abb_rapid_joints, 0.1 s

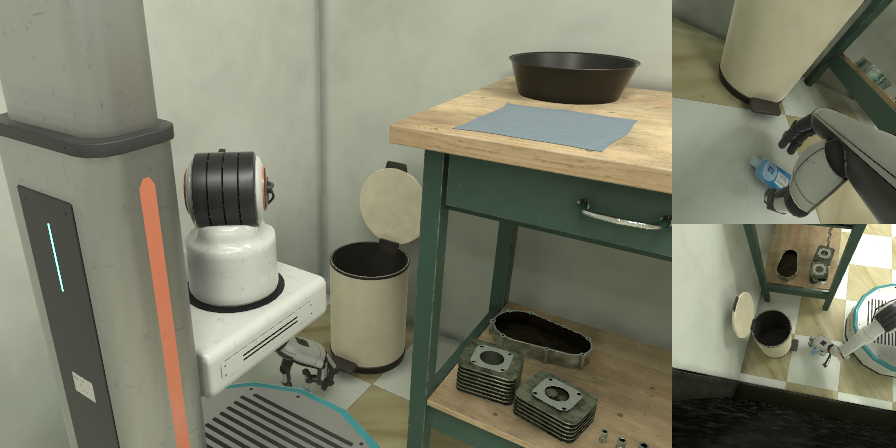R joints -40 104 68 99 -42 -3, 509 209 65, 0 -1 -100, 80 -60 0, 76, tips 21 18 177, 34 115 178, 9 115 178, -14 57 94, -30 55 84. Torso joints 262. Camera -558 -648 1173, 75 53 -40, 58 -82 0
MoveAbsJ [-39.7,104.2,67.7,99.1,-42.0,-3.2], vmax, fine, tool0;
g_MoveTo 75.5;
Set_thumb [21.5,18.3,176.6];
Set_index [33.7,115.2,178.2];
Set_middle [8.7,115.2,177.8];
Set_ring [-13.8,57.1,93.7];
Set_little [-30.3,55.4,84.3];
Set_torso [261.7];

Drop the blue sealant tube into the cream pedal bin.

MoveAbsJ [-39.7,105.2,66.8,98.6,-42.0,-2.7], vmax, fine, tool0;
g_MoveTo 75.6;
Set_thumb [21.6,18.2,176.6];
Set_index [33.4,115.5,178.3];
Set_middle [8.7,114.6,178.5];
Set_ring [-14.2,57.1,93.4];
Set_little [-29.1,55.4,83.8];
